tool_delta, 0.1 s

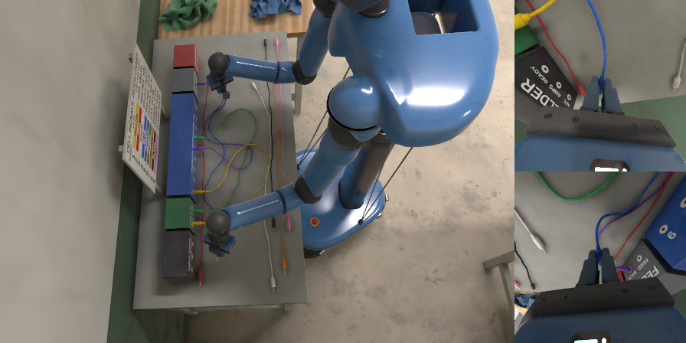R -238 1406 951, -11 98 18, -88 -1 -48, 11. L -215 1407 283, -10 98 -18, 90 1 -43, 12. Base. Camera 2343, -6 92 38, 100 6 0

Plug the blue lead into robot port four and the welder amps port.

R539522493495501481489 L499499501504500518489 B500500500
